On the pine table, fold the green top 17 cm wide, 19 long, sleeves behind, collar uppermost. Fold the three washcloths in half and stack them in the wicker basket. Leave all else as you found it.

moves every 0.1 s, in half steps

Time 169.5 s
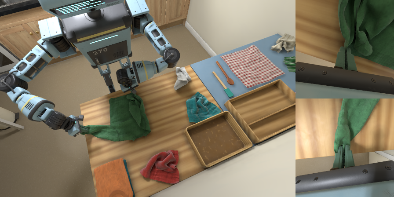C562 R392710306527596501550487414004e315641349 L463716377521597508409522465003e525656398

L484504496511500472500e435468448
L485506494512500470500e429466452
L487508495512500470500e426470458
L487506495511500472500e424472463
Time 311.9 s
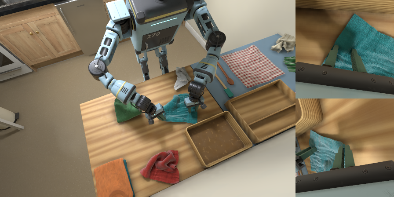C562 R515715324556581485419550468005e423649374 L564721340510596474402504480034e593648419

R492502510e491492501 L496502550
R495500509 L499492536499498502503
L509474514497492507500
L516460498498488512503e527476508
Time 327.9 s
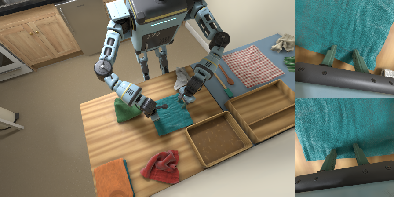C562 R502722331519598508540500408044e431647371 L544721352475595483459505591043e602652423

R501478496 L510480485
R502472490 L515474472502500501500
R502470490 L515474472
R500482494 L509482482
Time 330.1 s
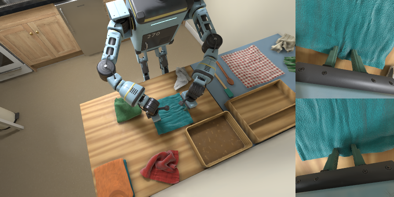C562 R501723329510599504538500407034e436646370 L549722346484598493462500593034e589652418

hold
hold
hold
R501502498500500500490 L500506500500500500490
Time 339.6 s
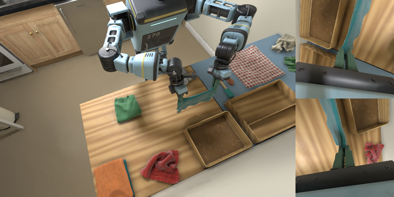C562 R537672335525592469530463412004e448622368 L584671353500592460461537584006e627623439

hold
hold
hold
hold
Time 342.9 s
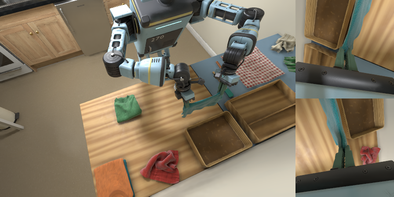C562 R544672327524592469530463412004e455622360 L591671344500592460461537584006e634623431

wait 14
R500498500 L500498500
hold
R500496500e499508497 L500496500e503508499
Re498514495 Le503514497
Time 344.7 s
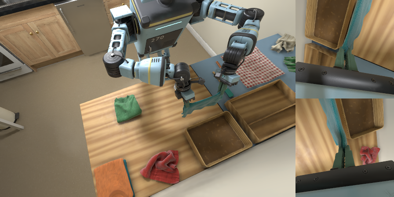C562 R544672327524592470530463412004e455622360 L591671344500592460461537584006e634623431

Re498518493 Le506518496
Re500518494 Le504518495
Re500522494 Le504524495
Re500520496 Le502522494
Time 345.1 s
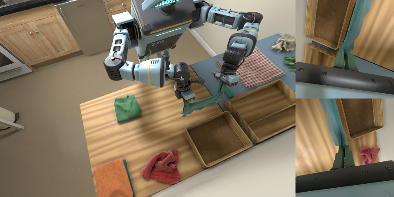C562 R544671327525592469530463412004e454626358 L591671344500592460461537584006e635628430

Re502526494 Le502526494
Re503522497 Le502520494
Re503522497 Le500522496
Re503524497 Le500524496
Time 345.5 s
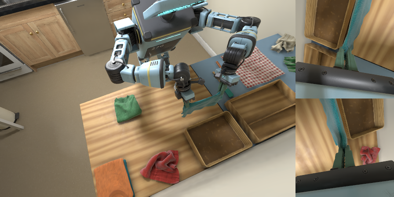C562 R544672327524592470530463412004e455632357 L591671345500592460461537584006e635633429

R500498500e503524497 L501498498e498524495
R500500500e503522497 Le498522495
Re503518499 L498500499e500518496
Re503514499 L500502500e499514497
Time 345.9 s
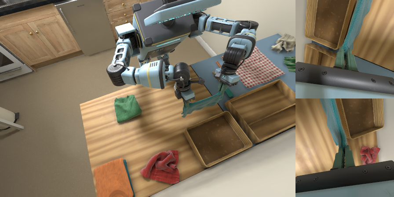C562 R544672327525592469530463412004e455636357 L591671344500592460461537584006e635638428

R500502500e503512499 Le499512497
Re503508499 Le499510497
R501500498
hold
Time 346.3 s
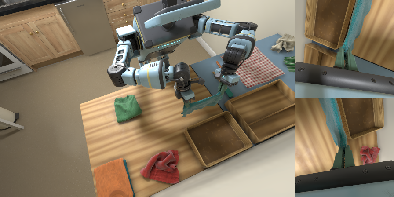C562 R544672327524592469530463412004e456638357 L591671345500592460461537584006e635640427

hold
hold
hold
hold
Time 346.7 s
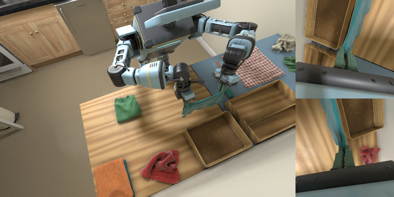C562 R544672327524592469530463412004e456638357 L591671344500592460461537584006e635640427

hold
hold
hold
hold
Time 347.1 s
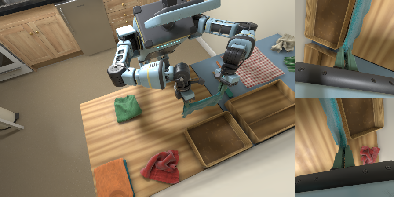C562 R544672327524592469530463412004e456638357 L591671345500592460461537584006e635640427

hold
hold
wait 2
R515502474493502497500 L515502474493498497500
R530504445485502494500 L530504445485498494500
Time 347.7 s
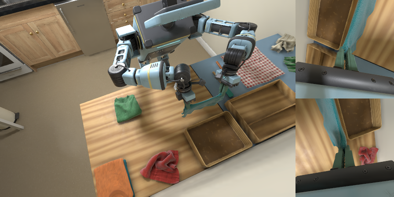C562 R546672323526591466529460413004e457638357 L593671341502590457461540583006e634640427

R537506433481502493500 L537506433483498493500
R534504434481502493500 L536504435483498493500
R534502436481502493500e532504502 L534502436481496493500e490506487
R534500436481504493500 L535502437481496493500e486502486
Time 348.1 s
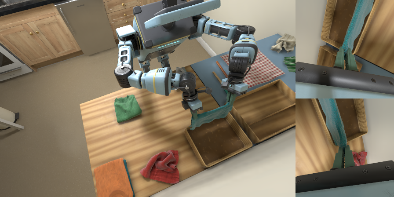C562 R553673309529584455526448419004e464640356 L601672327507584446461552576006e632642424

R534500434480504492500 L535502437481498493500
R534502434480502492500 L535502437481498493500
R531506437480502492500 L530506439480496492500
R525508441478504491500 L525508441478496491500
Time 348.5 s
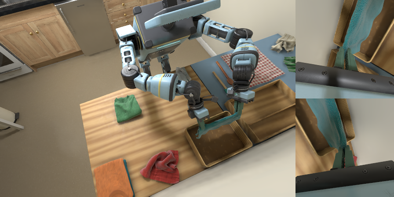C562 R560674295532576443521436426004e471643357 L608673313512575435463564567006e629645420

R523508442478504491500 L523510442478496491500
R523508442478502491500 L522508444478496491500
R522510444476502491500 L524510445478496491500
R522508444476504491500e526516504 L524510445478496491500
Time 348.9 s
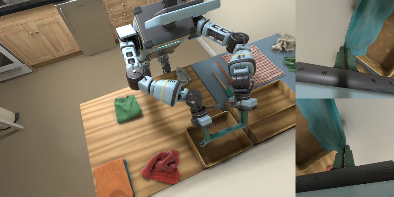C562 R565675285535565433516425436004e476648357 L612674302518564426465575557005e625649416

R521508442478504491500e534514507 L524510445478496491500
R519510445478502491500 L521512446478496491500e472516478
R516528455481502493500 L517528455483496493500
R511548466487502495500 L514546469487498495500
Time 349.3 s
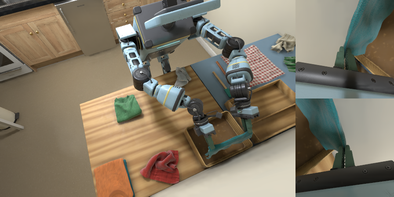C562 R569680273538551423509415448004e483652358 L616679290523551417468584543005e619654412

R511558472491502496500 L512560475491498496500
R510554474491502496500 L511556477493498497500
R506534485 L506534485495498496500
hold
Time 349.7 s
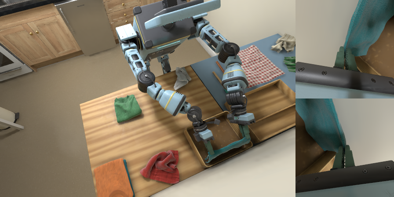C562 R571690269538547420507412452004e489660360 L618689286525547415470587539005e615661410

hold
hold
hold
R499500497
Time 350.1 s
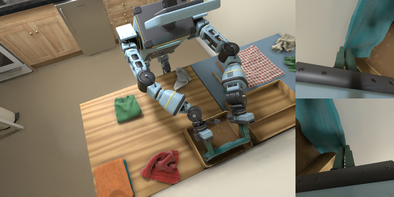C562 R571689269538547420507412452004e489660360 L618689286525547415470587539005e615661410

hold
hold
R500500500
hold
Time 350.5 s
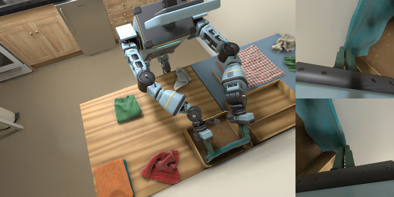C562 R571689269538547420507412452004e489660360 L618688286525547415470587539005e615661410

hold
hold
hold
hold
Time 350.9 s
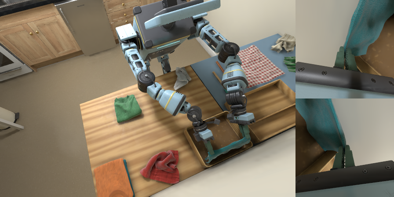C562 R571689269538547420507412452004e489660360 L618688286525547415470587539005e615661410

hold
hold
hold
hold
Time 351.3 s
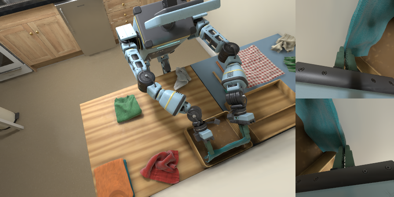C562 R571689269538547420507412452004e489660360 L618688286525547415470587539005e615661410

hold
hold
hold
hold
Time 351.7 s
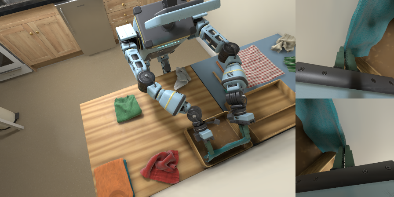C562 R571689269538547420507412452004e489660360 L618688286525547415470587539005e615661410

hold
hold
hold
hold
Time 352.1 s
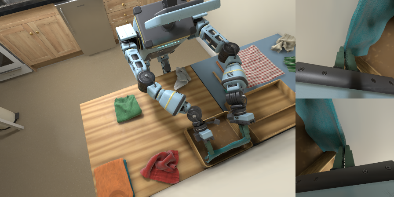C562 R571689269538547420507412452004e489660360 L618688286525547415470587539005e615661410

R504506491496500499500 L505506491498500499500
R508514484 L510514485496500499500
R512518481496502499500 L511518483496498499500
R510516487496502499500 L510518487
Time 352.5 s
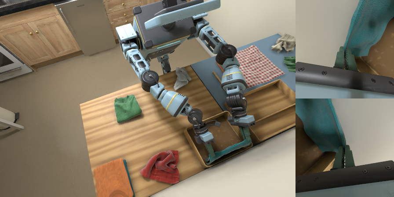C562 R572692266538545419506412454004e494662362 L620691284526545414471588537005e612663408

R500516504504500501500 L500518504504500501500
R491518524513498505500 L491516524513504505500
R485516533519498507500 L486516535519504507500
R484518537520498508500 L486518535520502508500
